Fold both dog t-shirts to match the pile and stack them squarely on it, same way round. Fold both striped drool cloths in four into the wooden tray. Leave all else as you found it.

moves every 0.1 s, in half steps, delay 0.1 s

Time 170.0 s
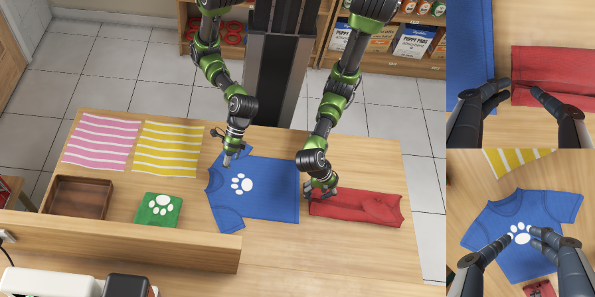C556 R515807443500600500540500592029t500476646i512522647m488522647e490766538 L594828420500600500599500486032t500525646i512476647m488476647e612771501

L499528502
L499528502
L499526502
L499524502
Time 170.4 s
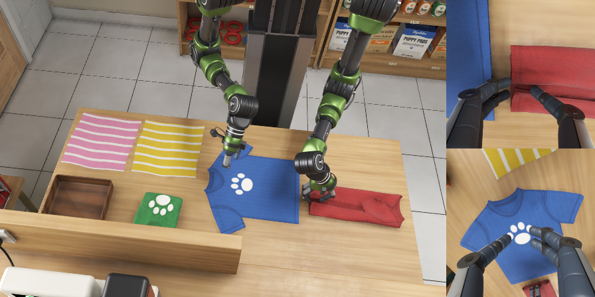C556 R515807443500600500540500592029t500476646i512522647m488522647e490766538 L594833420500600500599500486032t500525646i512476647m488476647e612771501

L501518503
L501514503t500499500i500501500m500501500
L504510502t500494499i500505499m500505499
L506508501t500487496i500510497m500510497
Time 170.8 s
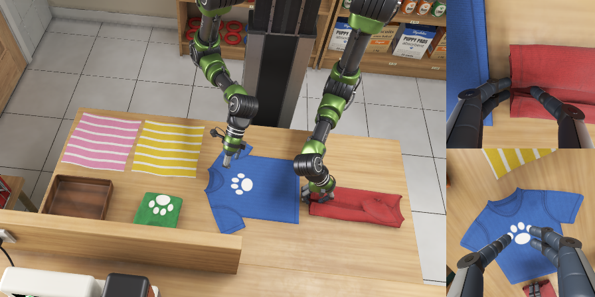C556 R515807443500600500540500592029t500476646i512522647m488522647e490766538 L593835420500600499599500486031t500524645i512476647m488476647e612771501

L508508502t500478491i500517494m500517494
L509506500502500501500t500474488i500521492m500521492
L509502500t500482491m500516494
L510500498t500490496i500511497m500510497
